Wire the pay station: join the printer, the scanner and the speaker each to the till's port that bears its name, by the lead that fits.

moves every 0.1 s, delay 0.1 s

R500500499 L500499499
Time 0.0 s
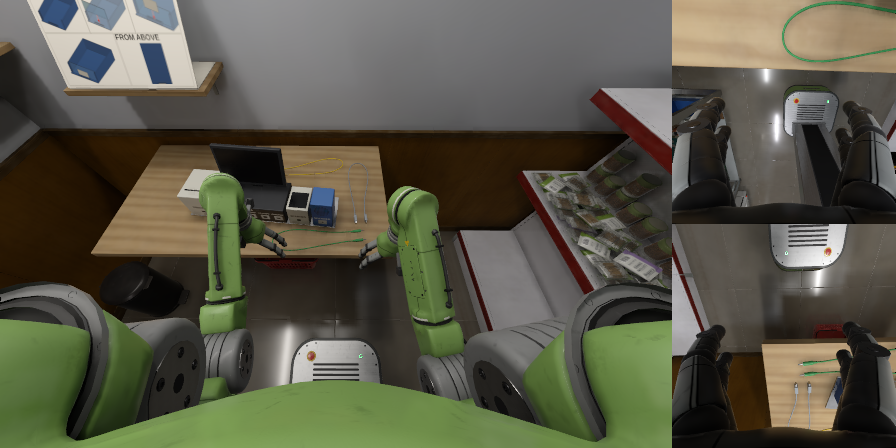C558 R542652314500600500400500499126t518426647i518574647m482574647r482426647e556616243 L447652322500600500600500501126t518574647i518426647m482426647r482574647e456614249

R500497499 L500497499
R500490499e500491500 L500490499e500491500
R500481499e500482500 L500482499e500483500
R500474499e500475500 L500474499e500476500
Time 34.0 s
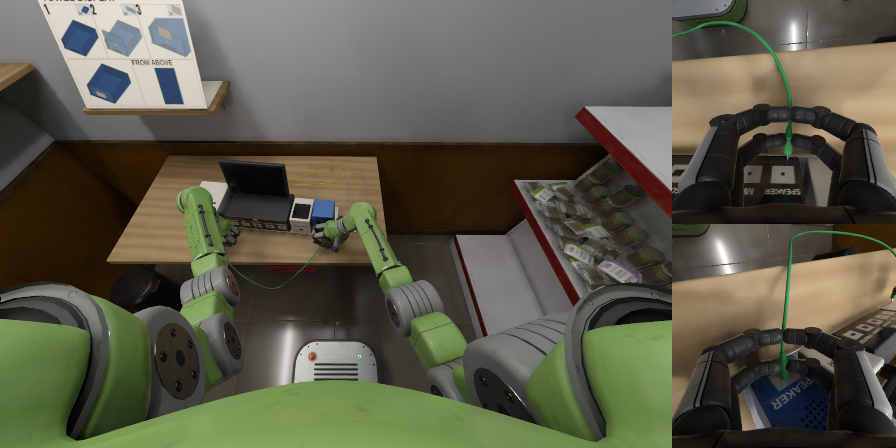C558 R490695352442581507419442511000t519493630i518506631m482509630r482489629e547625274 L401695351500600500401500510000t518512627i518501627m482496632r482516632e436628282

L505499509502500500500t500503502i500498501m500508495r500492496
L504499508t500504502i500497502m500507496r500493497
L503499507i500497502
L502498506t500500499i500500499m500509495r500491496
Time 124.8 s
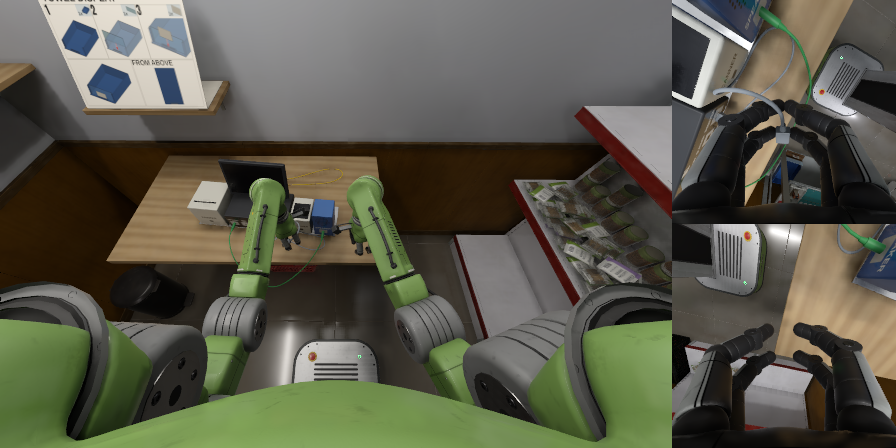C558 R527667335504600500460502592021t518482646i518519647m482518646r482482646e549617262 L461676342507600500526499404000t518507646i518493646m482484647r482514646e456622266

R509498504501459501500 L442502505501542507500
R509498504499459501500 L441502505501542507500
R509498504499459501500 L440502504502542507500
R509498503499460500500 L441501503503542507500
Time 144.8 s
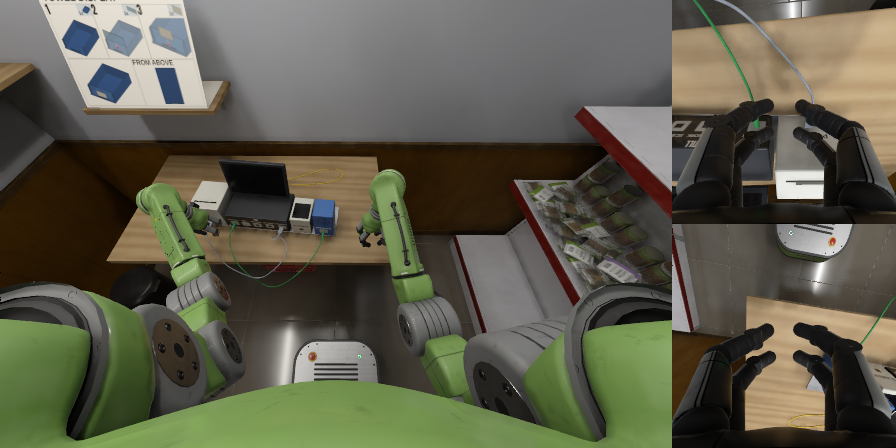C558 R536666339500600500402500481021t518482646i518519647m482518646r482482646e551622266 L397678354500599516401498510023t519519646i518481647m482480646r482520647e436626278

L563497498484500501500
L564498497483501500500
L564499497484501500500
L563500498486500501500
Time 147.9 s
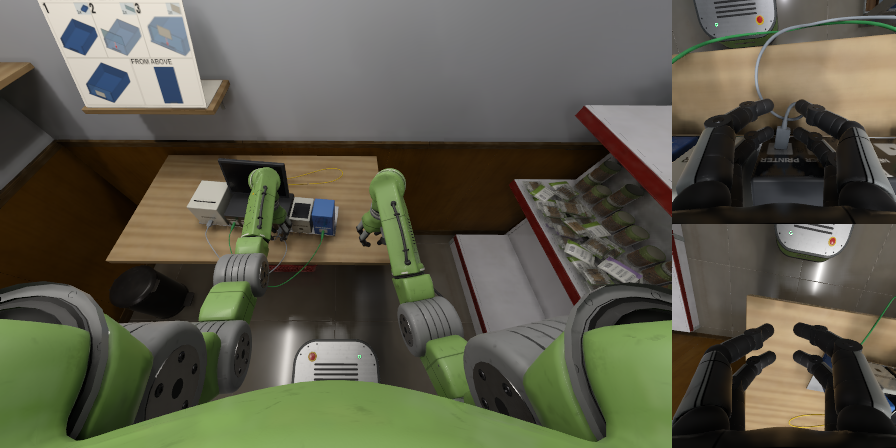C558 R536665339500600499402500481021t518482646i518519647m482518646r482482646e551621265 L449690356498598482401500511022t519519646i518481647m482481646r482519647e454622290

L503499499t500496500i500505500
L503499498t500496500i500505500m500504500r500495500
Lt500496500i500505500m500504500r500498500
Lt500496500i500505500m500504500r500500499
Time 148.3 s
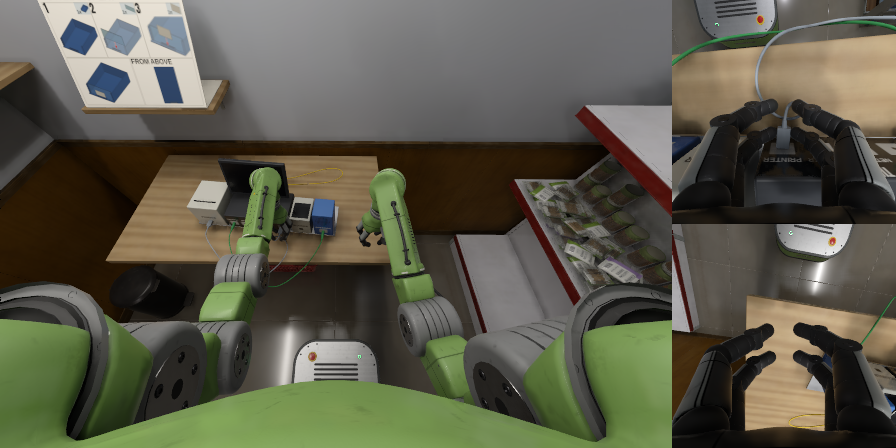C558 R536665339500600499402500481021t518482646i518519647m482518646r482482646e551621265 L450690356498598482401500511010t519514646i518488647m482485646r482516647e455622290

L501500499t500496500i500505500m500499500r500500499
Lt500495500i500505500m500499500
Lt500495500i500505500
Lt500495500i500505500r500500501
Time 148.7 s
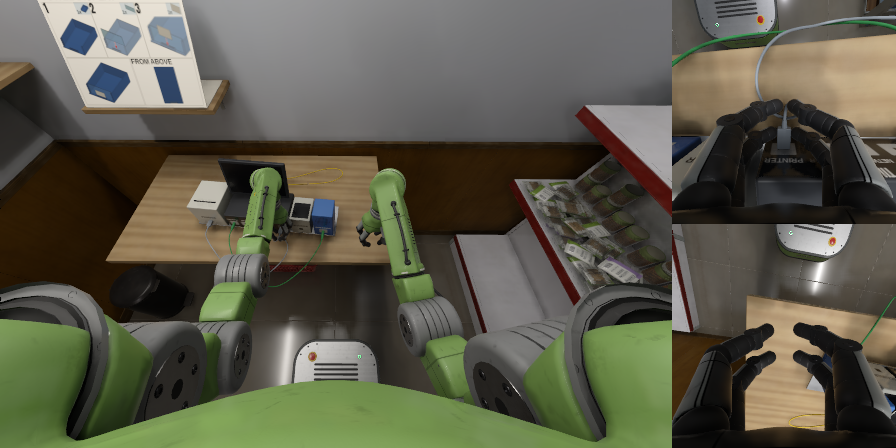C558 R536665339500600499402500481021t518482646i518519647m482518646r482482646e551621265 L450690356498598482401500511000t519508647i518493647m482484647r482516646e455622290

Lt500495500i500506500r500500501
Lt500495500i500506500r500501500
Lt500494499i500506499r500500499
Lt500493499
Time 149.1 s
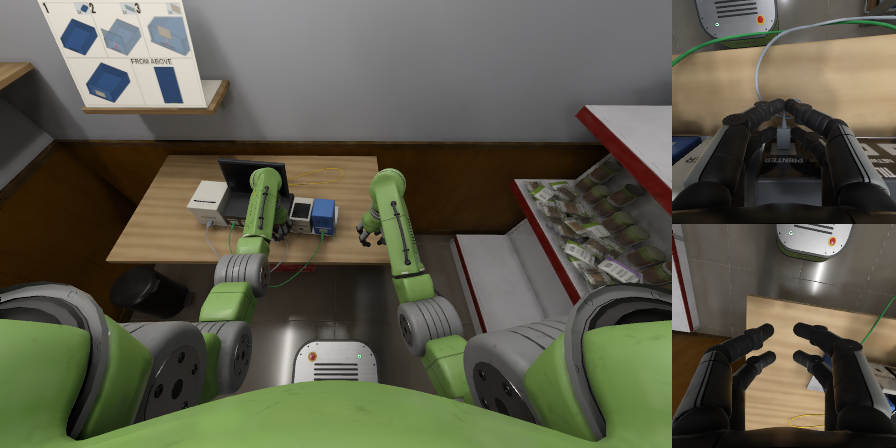C558 R536665339500600499402500481021t518482646i518519647m482518646r482482646e551621265 L450690356498598482401500511000t519506648i518494649m482484647r482517646e455622290

L500499499t500495497i500508496m500505498r500494498
Lt500498498i500504497m500504499r500495499
Lt500504498i500497498m500503500r500497500
Lt500507499i500492498m500501500r500499500
Li500492499r500499500
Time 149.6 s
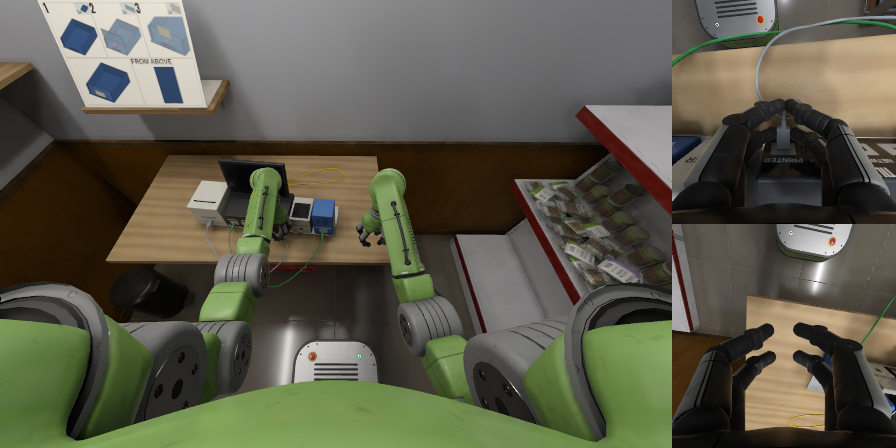C558 R536665339500600499402500481021t518482646i518519647m482518646r482482646e551621265 L450690356498598482401500511001t519509646i518492647m482484647r482515646e455622290

Lt500505500m500502500
Lr500498500
Lm500503500
hold
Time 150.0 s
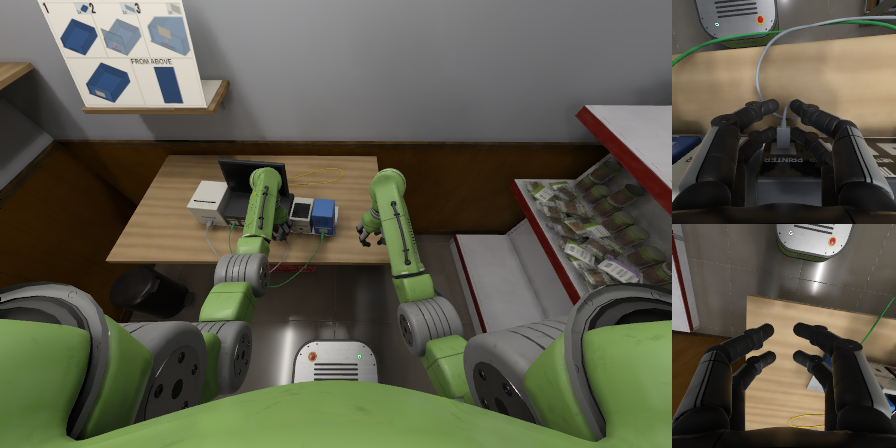C558 R536665339500600499402500481021t518482646i518519647m482518646r482482646e551621265 L450690356498598482401500511012t519514646i518486647m482485647r482515647e455622290

Lm500503499r500497500
hold
Lt500498500i500503500r500498499
Lt500495500i500505500m500502499r500499499
hold
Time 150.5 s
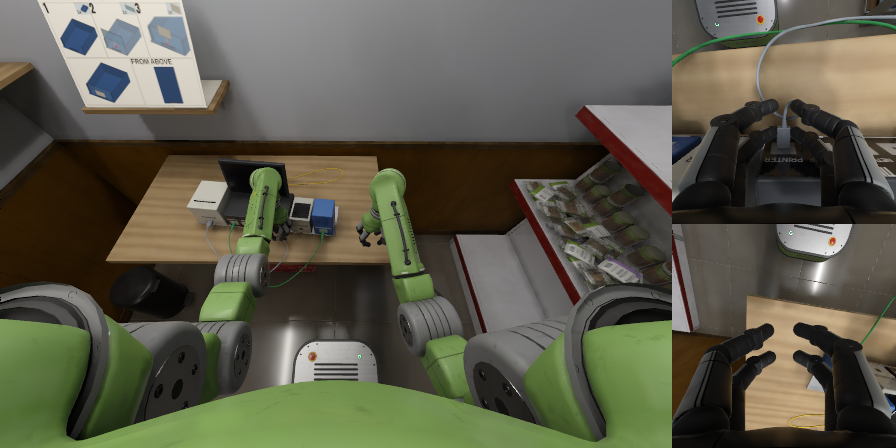C558 R536665339500600499402500481021t518482646i518519647m482518646r482482646e551621265 L450690356498598482401500511010t519513646i518487647m482485647r482515647e455622290

Lt500495500i500505500
Lt500495500i500505500m500501500
Lt500495500i500505500r500499500
Lt500495500i500505500
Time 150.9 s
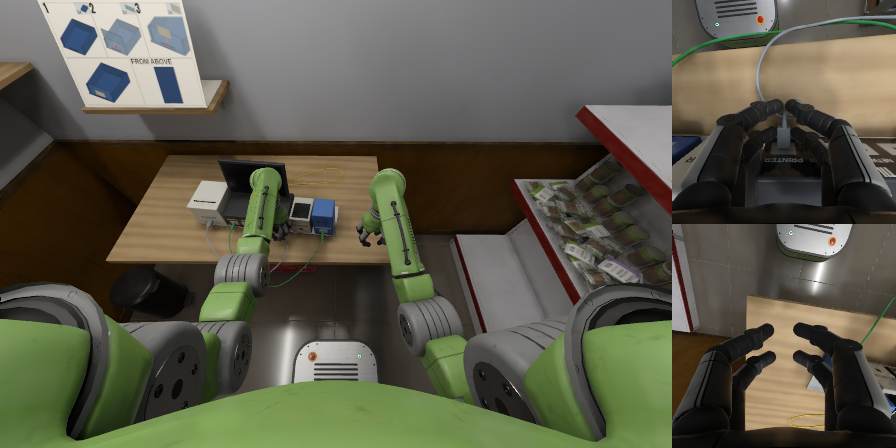C558 R536665339500600499402500481021t518482646i518519647m482518646r482482646e551621265 L450690356498598482401500511000t519507647i518492647m482485647r482516647e455622290

Lt500495500i500506500
Lt500494499i500507499
Lt500491496i500513494m500513496r500488496
Lt500481489i500528483m500528487r500473487
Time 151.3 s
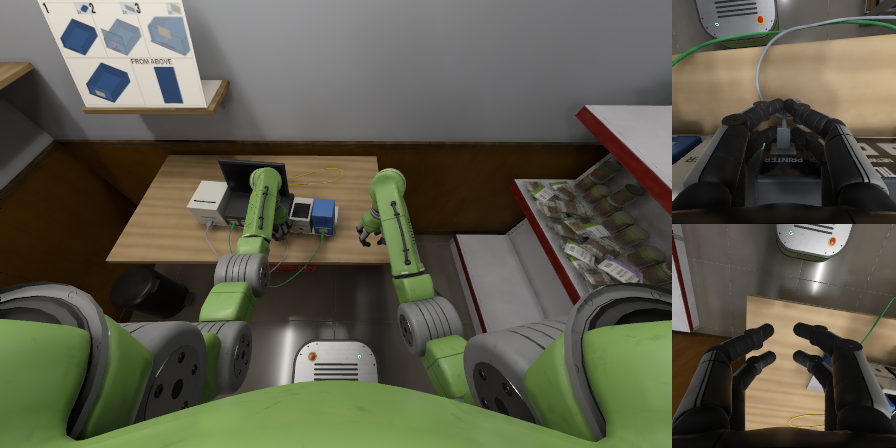C558 R536665339500600499402500481021t518482646i518519647m482518646r482482646e551621265 L450690356498598482401500511000t519504647i518494648m482487647r482514646e455622290

Lt500472481i500540470m500540475r500461476
Lt500469479i500543467m500542472r500458473
Li500542467m500542472r500459473
Lt500471480r500459473
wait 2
L501499501
L501498503
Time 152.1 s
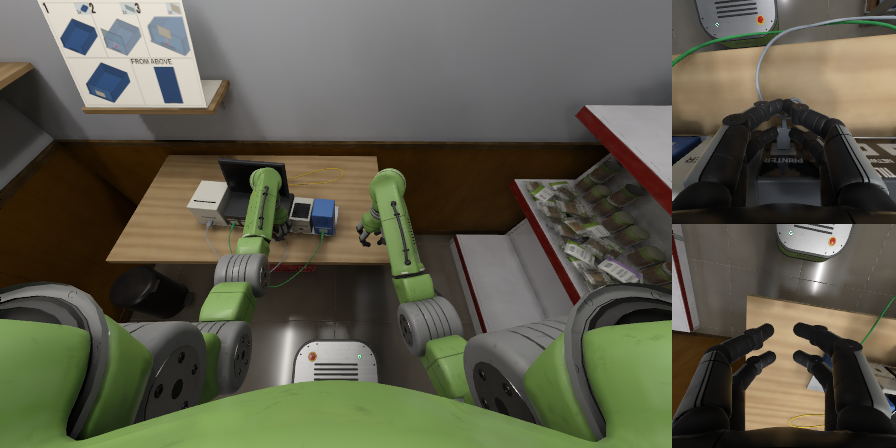C558 R536665339500600499402500481021t518482646i518519647m482518646r482482646e551621265 L450690356498598482401500511000t519503647i518494648m482487647r482513646e455621290

L501498504
L501498506
hold
hold
